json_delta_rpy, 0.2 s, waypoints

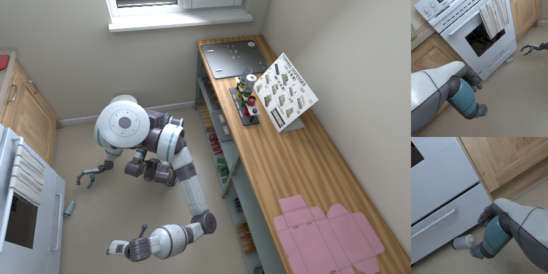R 337 -549 124, 91 -9 -41, -4 -99 12, 67, tips 22 15 153, 30 102 155, 6 102 155. L 755 133 698, -1 0 -100, -22 98 0, 46, tips 22 -25 153, 30 -91 155, 6 -91 154. Base. Camera 861 486 2012, -56 -8 -83, -24 97 7

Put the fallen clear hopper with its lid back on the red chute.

{"right": {"position": {"x": 21.1, "y": -31.9, "z": -26.1}, "rotation": {"roll": 0.8, "pitch": -0.1, "yaw": -2.2}, "thumb": {"thumb_x": 0.0, "thumb_y": -0.4, "thumb_z": 0.0}, "index": {"index_x": 0.0, "index_y": 0.3, "index_z": 0.0}, "middle": {"middle_x": 0.0, "middle_y": 0.0, "middle_z": -0.1}}, "left": {"position": {"x": 0.1, "y": 0.1, "z": -0.2}, "rotation": {"roll": 0.1, "pitch": -0.4, "yaw": 0.6}, "thumb": {"thumb_x": -0.2, "thumb_y": -0.1, "thumb_z": 0.0}, "index": {"index_x": 0.0, "index_y": -0.9, "index_z": -0.6}, "middle": {"middle_x": 0.0, "middle_y": -0.9, "middle_z": 0.0}}}
